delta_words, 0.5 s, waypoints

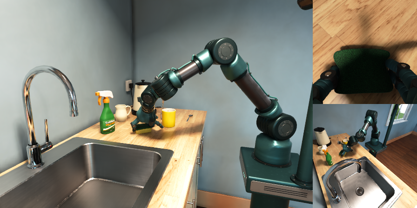R -73 353 1001, -20 81 54, 89 -8 46, 70, tips 0 -47 144, 35 100 132, 12 41 147, -12 42 147, -35 100 131. Camera 1289, 0 22 98, 100 0 0

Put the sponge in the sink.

R right 26 near 50 tipaway 0 close 16t500505500i500496503m500496500r500494500l500496503
